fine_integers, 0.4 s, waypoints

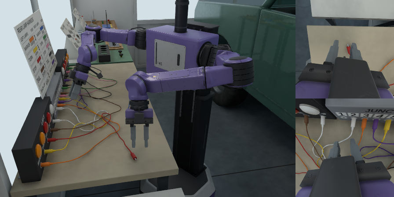R 554 -221 101, 48 -3 -88, -30 -95 -13, 30. L 558 245 81, 27 30 -92, 73 -68 -1, 33. Base. Camera 1032 766 626, -62 -63 -46, -71 70 0
55388,-22131,10089,-29523,4987,-7668,2950,55786,24454,8053,-26803,-11606,-5526,3306,0,0,0

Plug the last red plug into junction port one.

43964,-36049,11411,-30428,1474,-7022,2950,56262,20723,6062,-24814,-13367,-6655,3306,2,0,1
